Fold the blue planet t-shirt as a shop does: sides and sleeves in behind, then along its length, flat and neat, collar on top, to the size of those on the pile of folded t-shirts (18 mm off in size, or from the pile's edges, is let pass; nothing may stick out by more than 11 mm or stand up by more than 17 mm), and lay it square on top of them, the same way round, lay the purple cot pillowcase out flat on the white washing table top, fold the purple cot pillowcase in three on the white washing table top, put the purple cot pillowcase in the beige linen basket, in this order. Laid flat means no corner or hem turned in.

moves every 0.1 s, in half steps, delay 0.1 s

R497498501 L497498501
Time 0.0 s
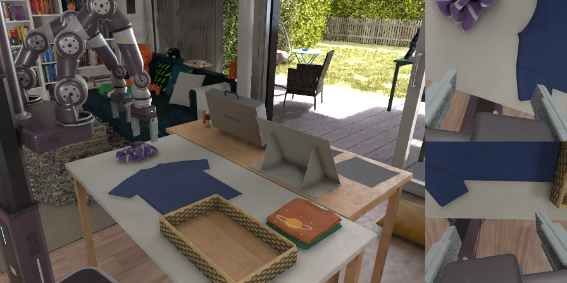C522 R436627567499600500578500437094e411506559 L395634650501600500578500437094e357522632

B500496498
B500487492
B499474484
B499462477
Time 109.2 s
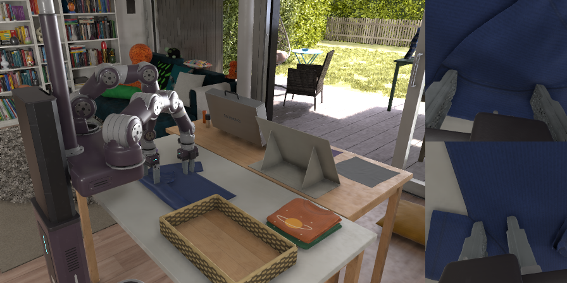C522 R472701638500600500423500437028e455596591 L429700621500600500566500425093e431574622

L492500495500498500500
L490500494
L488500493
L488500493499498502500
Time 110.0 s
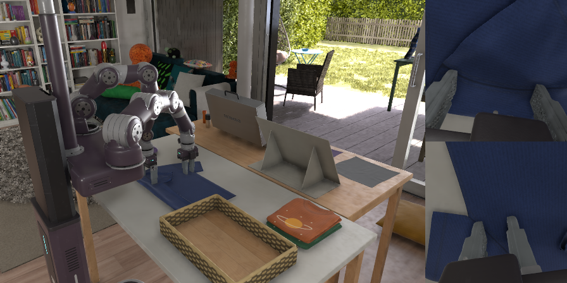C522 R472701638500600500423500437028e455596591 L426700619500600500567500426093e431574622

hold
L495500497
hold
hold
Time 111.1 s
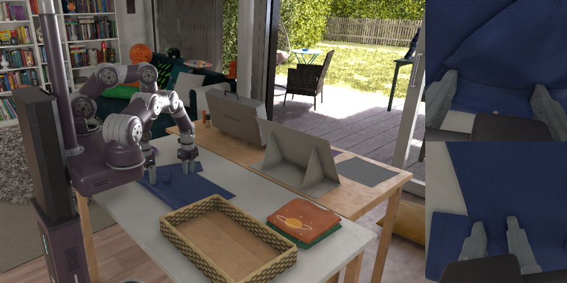C522 R472701638500600500423500437028e455596591 L425700618500600500568500427093e431574622

L492500495500498500500
L492500495
L493500496
L496500495
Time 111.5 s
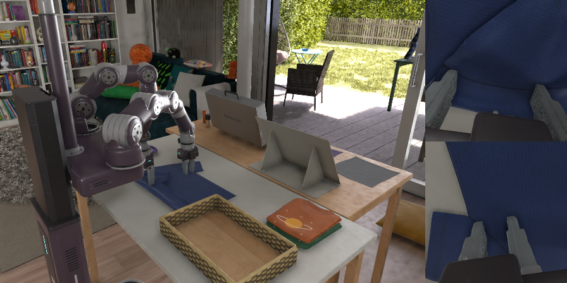C522 R472701638500600500423500437028e455596591 L423700617500600500569500428093e431574621

L496500495
hold
hold
hold
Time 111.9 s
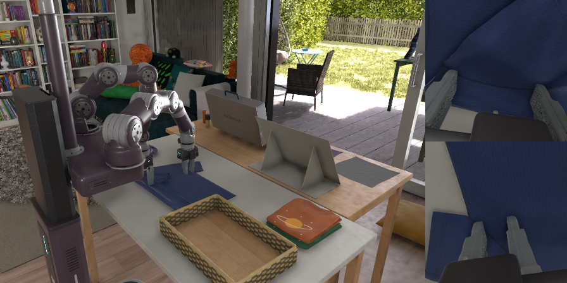C522 R472701638500600500423500437028e455596591 L422700617500600500569500428093e431575621

R500486496 L498484499
R500468496 L498466499
R504452493 L498452499
R510444485 L500446500502504501494
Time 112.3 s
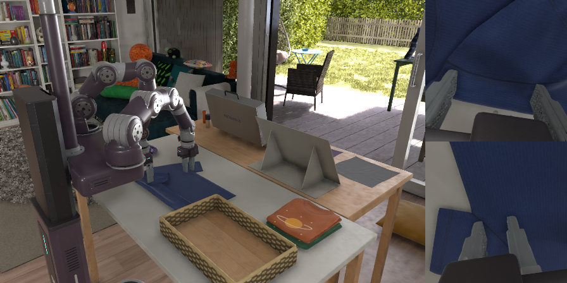C522 R473697638500600500423500437028e455593591 L422695617500600500569500428093e430571620

R522448469 L502446504500514500500
R537454452 L505446508500522500492
R554460437 L508450517500524500500
R564466424 L511456521499524502493
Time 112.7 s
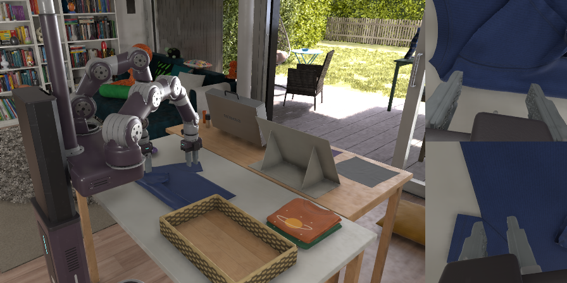C522 R479686631500600500423500437028e458581587 L423683618500600500560500420080e424558619

R566474421 L513464525499526502500
R564480424e522482476 L515474526500526500495e491478511
R554488437 L517484525500526500500
R544494449 L519492522500530500496
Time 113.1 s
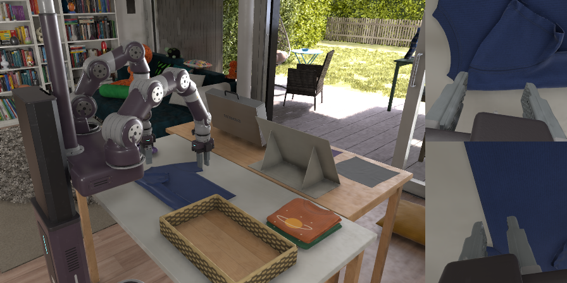C522 R493681615500600500423500437028e467572578 L426676624500600500543500410068e419551620

R537498457 L521496523501532498500
R533498462 L521498523501534498495
R528500466 L523498524500534500500
R527500468e524496489 L525498525500534500496e501502506
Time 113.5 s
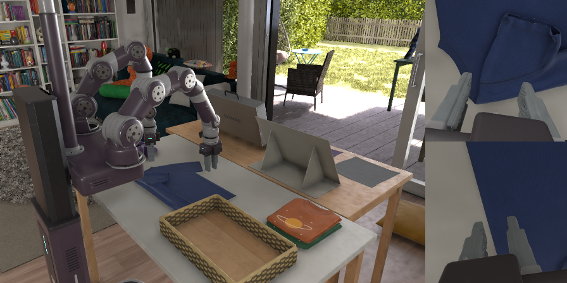C522 R501681606500600500423500437028e473570572 L430676629500600500519500402059e420550622

R526500469e513496494 L526500526500534500500e503508511
R524500473e519500488 L526500526500534500496e503506507
R523500474 L528498527501534498500
R521500473 L528498527501536498496
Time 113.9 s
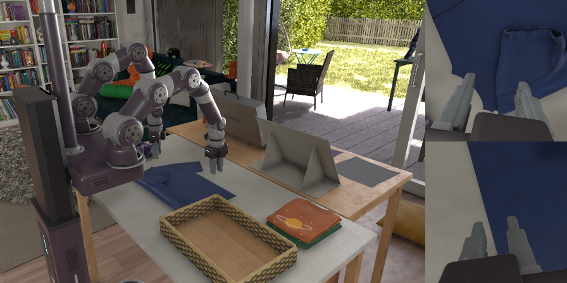C522 R507681599500600500423500437028e477569569 L436676635500600500493500400051e421552625

R519500477 L528498527500536500500
R518500478500500500503 L531500526500534500495
R517500480 L531500526501534498500
R517502480 L531498526501534498497
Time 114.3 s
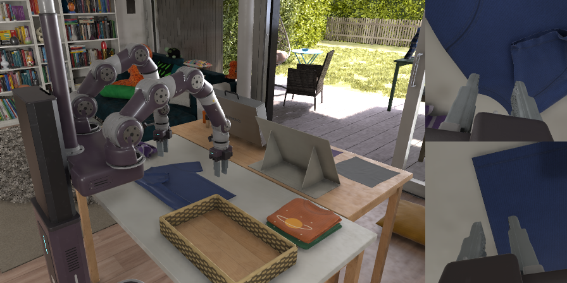C522 R512682595500600500423500437031e481569566 L443676642500600500466500406042e422554627

R516502482 L531498526500534500500
R514502485 L531500526500534500500
R514502485 L532502525499536497500
R516502486 L536504522499536497497
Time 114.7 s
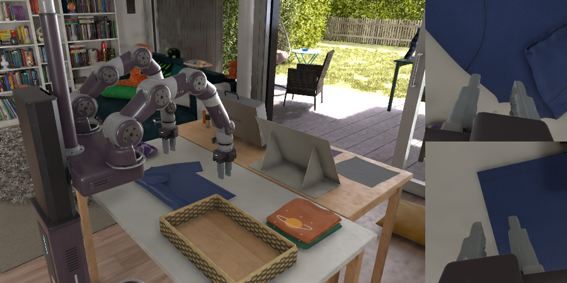C522 R516683591500600500423500437031e483570564 L451676648499600500442500419039e424558629

R515502488 L537506521501534498500
R513504487 L538508519501534498500
R513504487 L539510520501534498500
R512504489 L542512519500534500497
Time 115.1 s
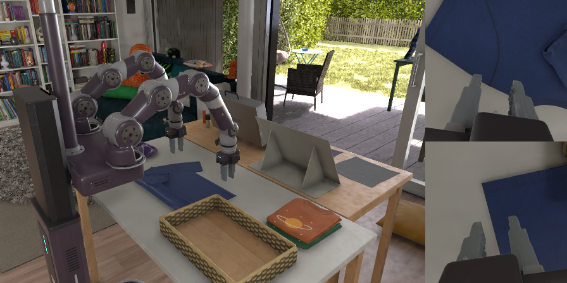C522 R519684588500600500423500437031e485571562 L459678653500600500422500437036e427563630

R512506489 L545514519501534498500
R509506489 L546516517501534498500
R508506491 L547516515501536498500
R508506491 L547516515501534498500
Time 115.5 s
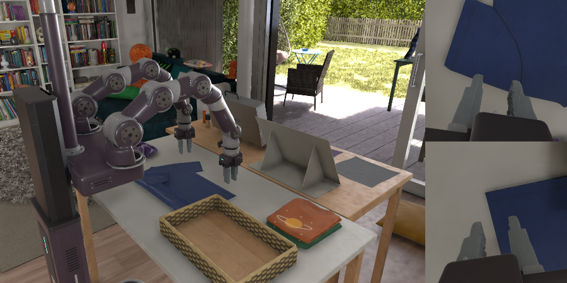C522 R522685586500600500423500437031e487573561 L470682657499600500408499460033e431571632

R507506493 L544516516501532498500
R504504493 L539516513501528498497
R502502497 L530512509499522497500
R501502498 L520506506499516497500
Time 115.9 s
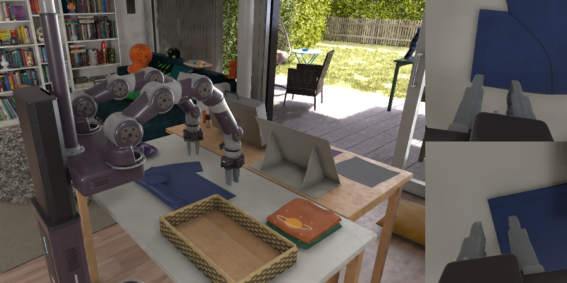C522 R524687585500600500423500437031e489574560 L479685660499600500401499483030e435581632

L510502504
hold
L498498499
hold
hold
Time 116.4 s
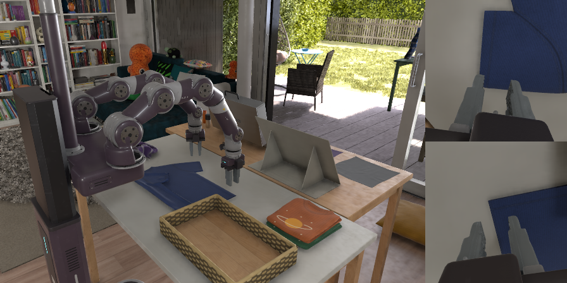C522 R524687585500600500423500437031e489575560 L481686661500600500401500488030e436585633

hold
R498502499498502499500 L502504501
R497506501497502501500 L506510501501498503500
R498512503497500505500 L512516503
R500518504496500507497 L514520504499496502500
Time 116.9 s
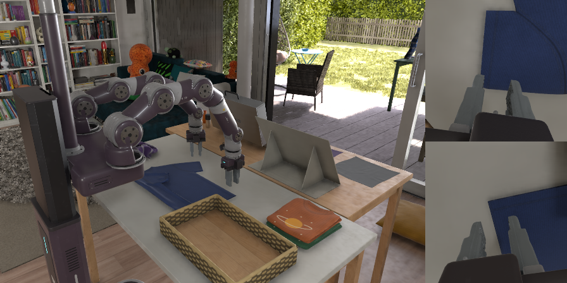C522 R524688585500600499422499437031e489576560 L482687661499600500401499487030e436587633

R500524504497500505500 L513526506499494502500
R498526503495500504500 L511530505501494503497
R497528501495500504500 L506530501502496501497
R498528499497500505500 L500532500500498500500
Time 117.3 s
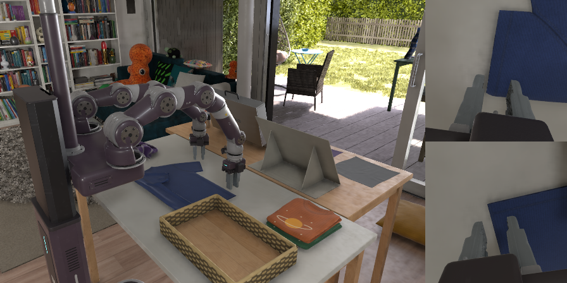C522 R524693586495600495422493438028e490583562 L486693662497600499401497484028e438598633

R497528498 L498528499
R498526499 L498524499
R498522499 L498520499
R498514499 L497514501
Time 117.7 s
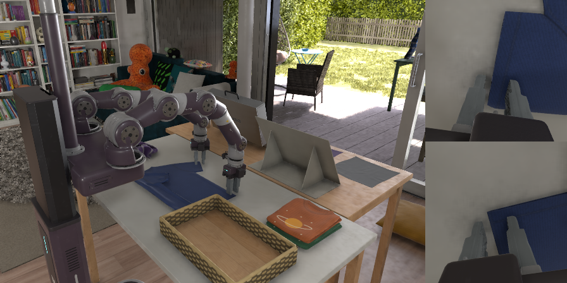C522 R524700586492599494422490438028e492590563 L486700662497600499402496483027e438606632

R498506499 L496510500
hold
hold
R497504498500500500496 L494512499500500500497
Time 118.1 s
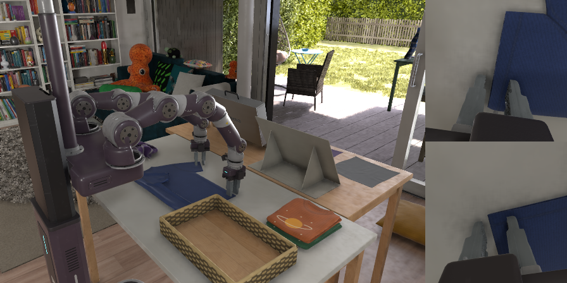C522 R524701586493600494422491438028e492592563 L486700663497600499402497483027e437608632

R497504498500500500492
R495504497 L492510497500500500493
R493504496497500501496 L492510497500500500492
L492512497
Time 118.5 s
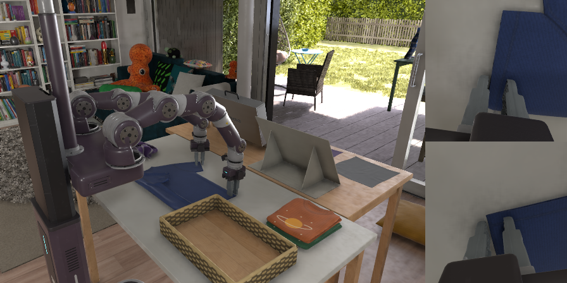C522 R524702586493600494422491438016e492591563 L486700662496600500402496482017e438607632

R493504496499500502496 L492512497500500500495
R492504495
R493502496500498500496 L492512497498500499497
R493502496 L489512498
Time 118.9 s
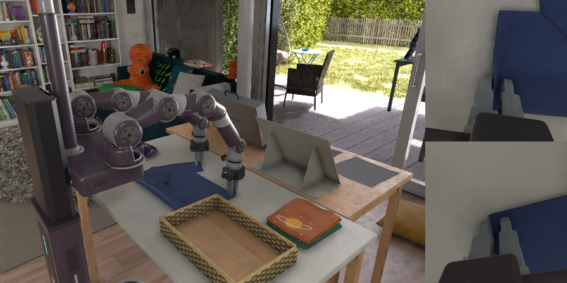C522 R523702586493600494422491438013e492591563 L486700662497600500402497482012e438607632

R495504497500500500497 L489512498500500500497
R493504496
R493504496 L490512496
R493504496
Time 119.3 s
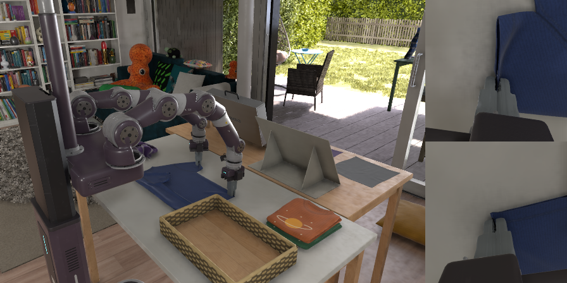C522 R522701585493600494423491437003e491590563 L485700662497600500402497482005e437605633

L488512497
R495504497
R495504497499500502500 L490512496
hold
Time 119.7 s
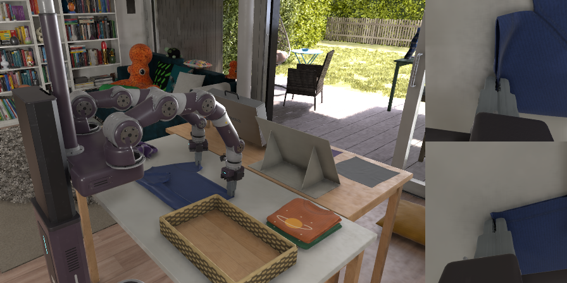C522 R522701585493600494423491437003e491590563 L484700662498600500402498482004e437604633

hold
R495500497501500498500 L489502495
R495494497502500497500 L487492494500500500500
R493488496503500495500 L488474493499500497495
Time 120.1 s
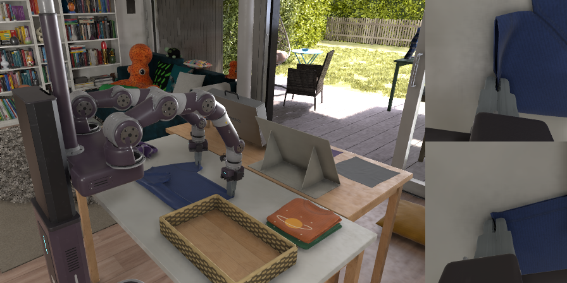C522 R522701585493600494423491437003e491589563 L484700662497600500402497482003e437603633

R493482496507500493500 L489460491499500497500
R492480495507500493500 L486450489502498497500
R493478493507500493500 L483450485502498497500
R493478493508500491500 L482450484501494494500
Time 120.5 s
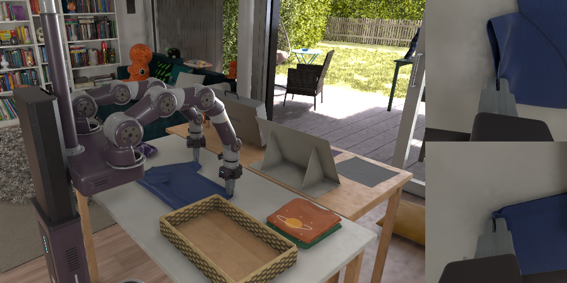C522 R521699584498600498422498437002e490583562 L481693660500600500402500482002e437591633

R490482494505500492500 L478454482503488492500
R488482493504500493500 L472454480504486493500
R486482489505500492500 L472456478504488493500
R486482489505500492500 L470458476503486492500
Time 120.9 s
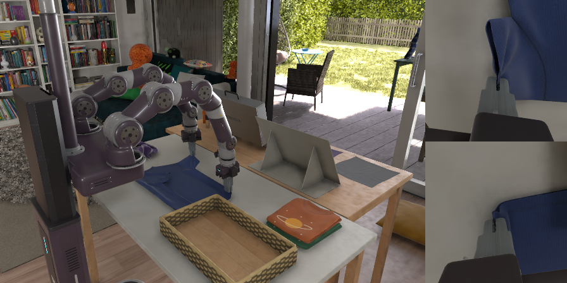C522 R519695582504600503422505437002e488577560 L477683657505600503403506475002e433575630

R486484489505500492500 L470462476503486492500
R488484490505500492500 L468464475503484492500
R486484489507500493500 L468464475504484490500
R484486488508500491500 L467466474502484489500
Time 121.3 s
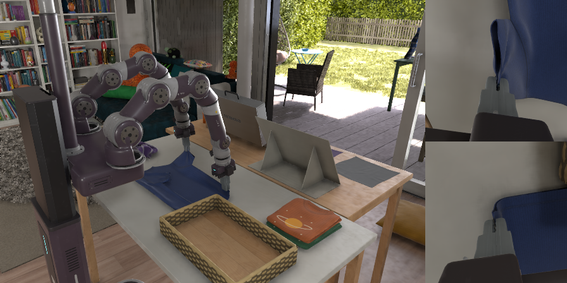C522 R516691580512599508423515438002e485570558 L470674651512599507408514463002e427559625

R484486488506500490500 L463470472502484489500
R481488488506500490500 L463472472503482488500
R481488488509500489500e484490488 L464476470503482488500
R482490487507500488500 L463480469501482487500
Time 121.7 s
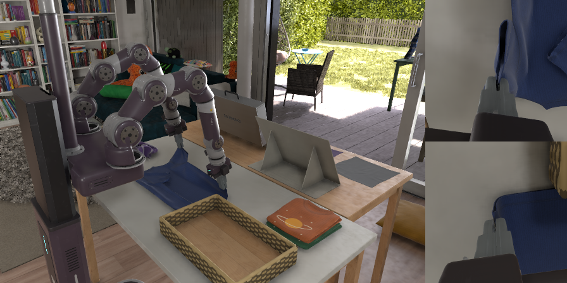C522 R513688578519597513424523439002e483567556 L463668645520597511414523454002e422552622

R483492485507500488500 L460482470502480485500e477472483
R482494487508500486500 L460490470501480484500
R482498487508500486500 L461500468499480483500
R482502487510500488500 L462508467499480483500
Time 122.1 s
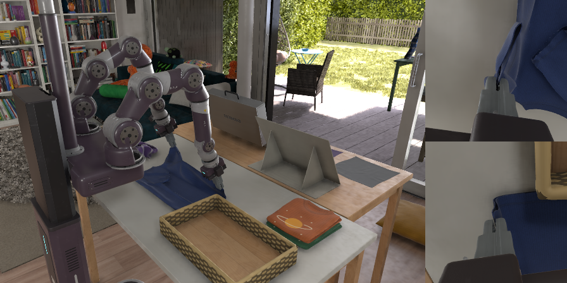C522 R510686575528594520427534441002e480565554 L455665639529594516425533442002e416546617

R482502487510500488500 L461510468499480483500
R482504487507500488500 L463514469498482485500
R484504488507500488500 L463516469498484485500
R484506488507500488500 L463522472498486485500
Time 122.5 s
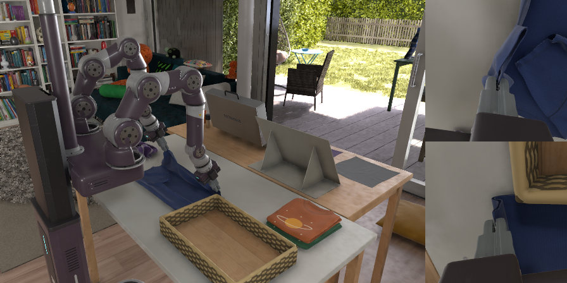C522 R506687572536589526431545443002e480567553 L446667632538590520440541432002e415547616

R484508488506500490500 L463526472497486486500
R484510488506500490500 L463528472497486486500
R484510488508500491500 L467530474498486485500
R484512488508500491500 L468532475496486483500
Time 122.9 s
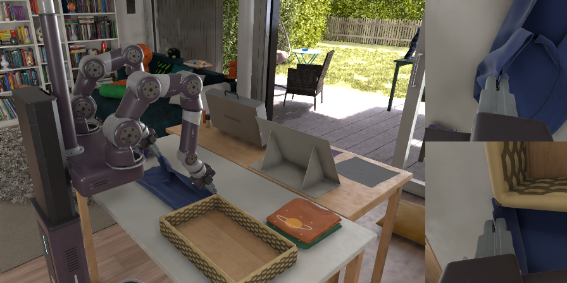C522 R503689569544585530435553446002e480571553 L439673626545586523452545425002e419555616

R486510489506500490500 L472530478495488485500
R492506495504500493500 L481518486498492492500
hold
R498498499
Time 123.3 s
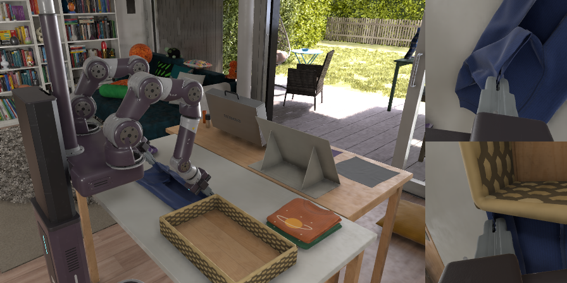C522 R501692567549580534438559448002e480577553 L433679621551582525464547420002e423567617

hold
hold
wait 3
L497498501
hold
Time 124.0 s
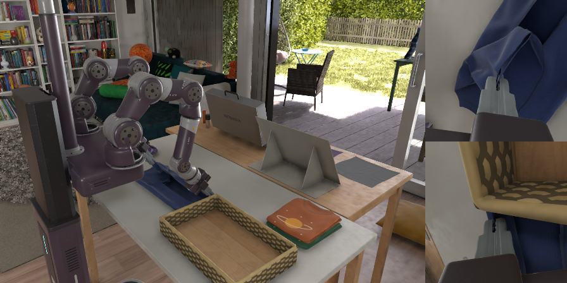C522 R500691567549580534438559448002e480577553 L433679621551582525464547420002e423567617

hold
hold
R498500499 L498500499
hold
Re499502502 L498500499e510508506
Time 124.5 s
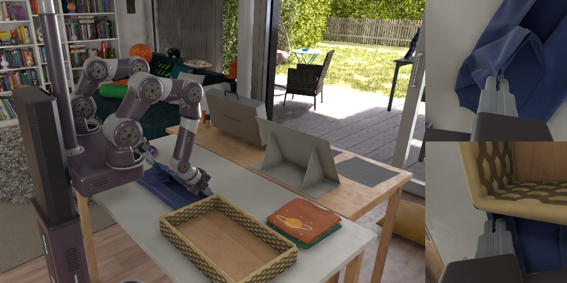C522 R500692567549580534438559448002e480577553 L433679622551582525464547420002e423567617

Re503504502 L498500499e514510508
R498500499 Le511508509
hold
hold
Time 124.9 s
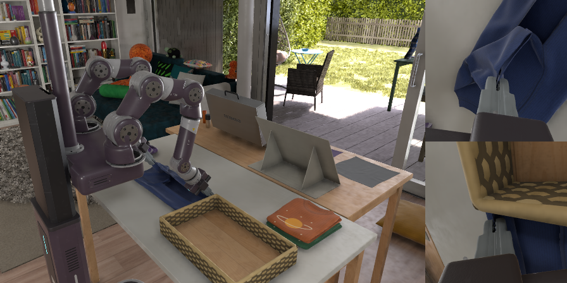C522 R501692567549580534438559448002e481577553 L433679622551582525464547420002e425568618

hold
hold
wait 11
R498500499 L498500499
Re504504505 Le508506503
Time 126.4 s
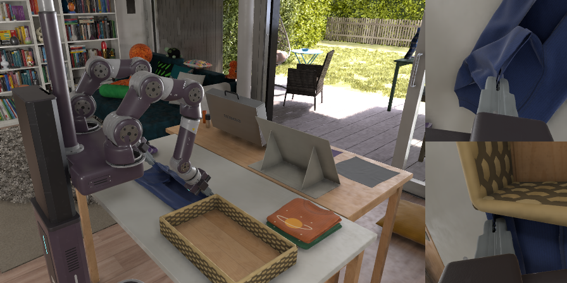C522 R500692567549580534438559448002e481577553 L433679622551582525464547420002e425568618

Re506504506 Le510506506
Re504502505 Le507506504
Re502502501 Le503504502
hold
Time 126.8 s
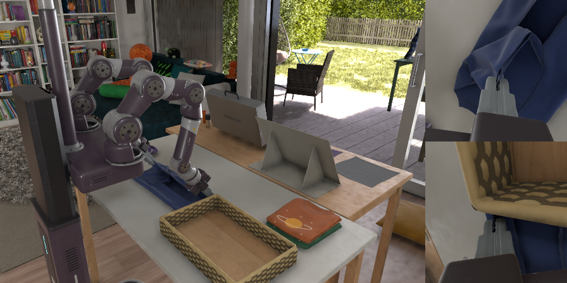C522 R501692567549580534438559448002e482578554 L433680622551582525464547420002e427569619

hold
hold
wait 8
R498500499 L498500499
hold
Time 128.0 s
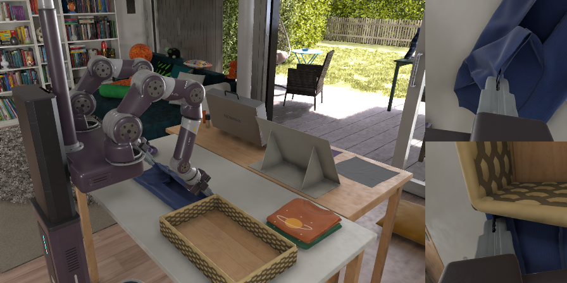C522 R500692567549580534438559448002e482578554 L433680622551582525464547420002e427569619

R498498499
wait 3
R498500499 L498500499
Re503502502 Le506504501
Re504504505 Le508506503
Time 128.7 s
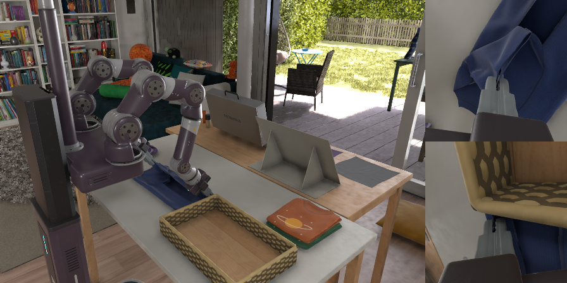C522 R500692567549580534438559448002e482578554 L433680621551582525464547420002e427570619

Re504502505 Le507506504
hold
hold
hold
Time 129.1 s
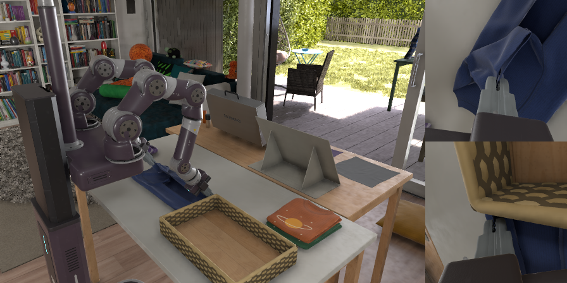C522 R501692567549580534438559448002e483578555 L433680621551582525464547420002e429570619

hold
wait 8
R498500499 L498500499
hold
R498498499
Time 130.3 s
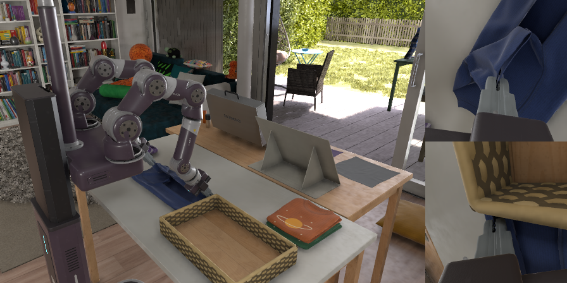C522 R500693567549580534438559448002e483579555 L433680621551582525464547420002e429571619

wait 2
R495502497503500495500 L495502497499498497500
R492504495505500492500 L495504497
R493500496504500493500
hold
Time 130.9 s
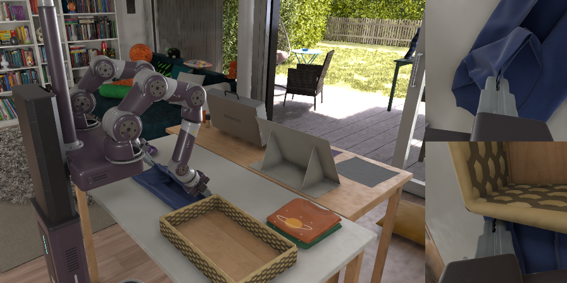C522 R500693567551578536440562450002e483581555 L433681621552582525465547419002e429572619

hold
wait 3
R498500499
Re501504503 L497500498e503504502
Re502504504 Le506506501
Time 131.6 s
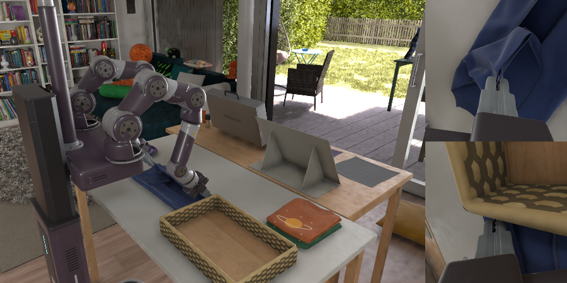C522 R499693566552577536441563450002e483582555 L433681621552582525465547419002e429572619

Re502502504 Le505504503
hold
hold
hold
hold
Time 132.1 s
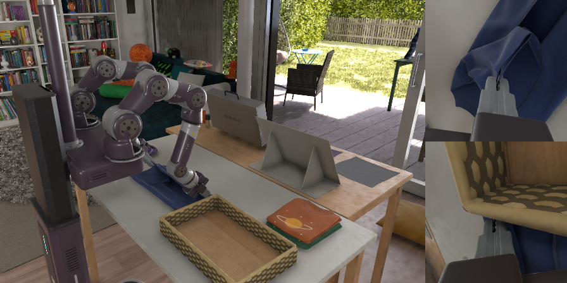C522 R499693566552577536441563450002e483582555 L433681621552582525465547419002e430573620

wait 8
R498500499 L498500499
hold
hold
hold
R498500499 L495502497497498501500
R497500498501500498500 L493508496495496504500
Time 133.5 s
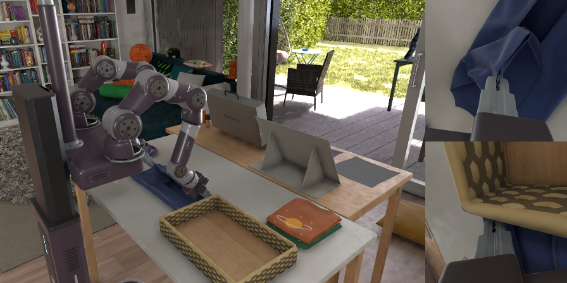C522 R499694566552577536441563450002e483582555 L433681621552582525465547419002e430573619

R497502498 L490514494492492505500
R495504497502500497500 L489518491489490507500
R495504497 L488520490487490509500
R495504497502500497500 L485524490487490509500
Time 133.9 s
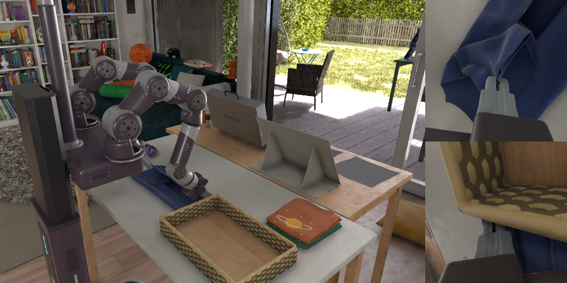C522 R499695566553576537442564450002e483584555 L431684620548585523467541415002e431574619

R495506497 L485526490491494506500
R495506497501500498500 L489526491
R497506498501500498500 L489526491499500502500
R495506497501500498500 L490524494499500502500
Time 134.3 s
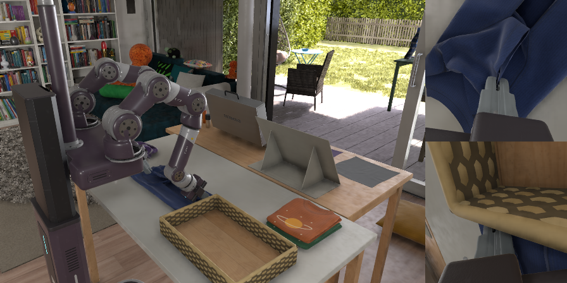C522 R498696565554575538443566451002e483587555 L429690618543588520470534411002e432579619

R495504497 L492518495499500502500
R498502499501500498500 L495512497
L497506498
hold
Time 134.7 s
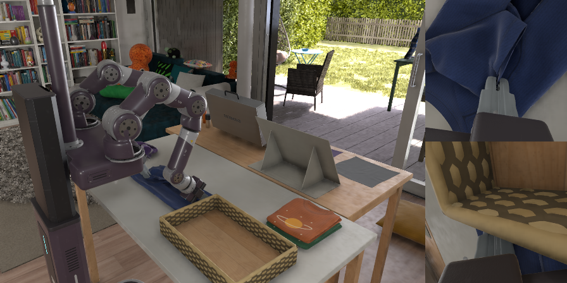C522 R498697565555574538443567452002e483589555 L427695617542589519469533411002e433584619

hold
R497500498 L496500495496500502500
L495502490495500504500
R497502498 L495504490496500507500
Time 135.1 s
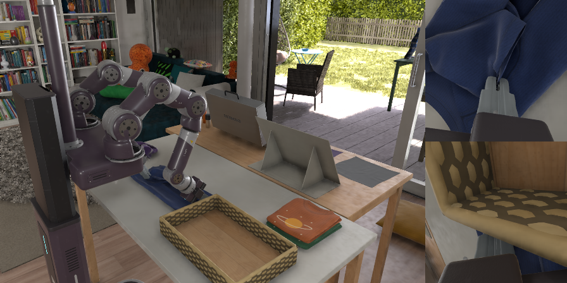C522 R498698565555574538443567452002e483589555 L427695616541589518469532411002e433584619

R497502498 L495504490496500507500
L495502492
hold
hold
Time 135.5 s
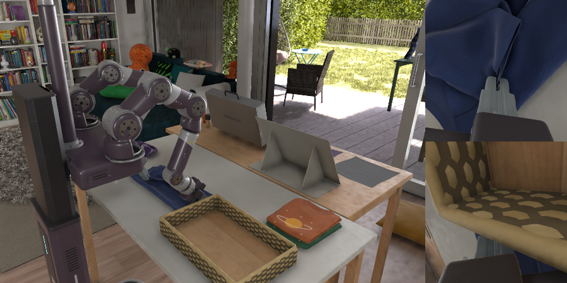C522 R497698565555574538444567452002e483590555 L426696614538591516468529410002e434583617

hold
hold
R498498499498500503505 L498498499500500500510
R500496500496500507513 L498498499499500502514
R501492503492500509500 L498496499498500503500
